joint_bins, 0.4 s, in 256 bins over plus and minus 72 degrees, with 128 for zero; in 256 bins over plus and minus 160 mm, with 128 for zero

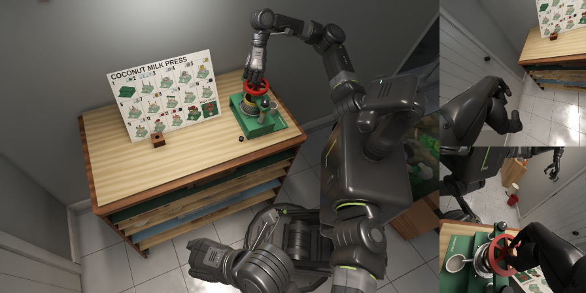R joints 121 73 -97 96 135 -94 -63, 366 -329 244, 0 0 -100, -8 100 0, 8, tips 15 31 124, 16 62 125, 7 44 74, -10 40 66, -21 39 60. L joints 116 80 -68 112 97 -96 24, 373 368 321, -1 0 -100, -98 18 1, 21, tips 17 -22 107, 17 -72 108, 6 -43 74, -10 -40 66, -22 -39 60. Torso joints 294. Base. Camera 334 485 977, 12 -54 -83, -97 -23 1

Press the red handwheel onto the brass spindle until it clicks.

127 129 128 129 127 129 127 12 128 129 128 128 128 128 127 128 128 128 128 127 128 128 127 128 128 128 128 128 128 128 55 128 128 128 128 128 128 128 128 128 128 128 128 128 128 128 128 128 128 128
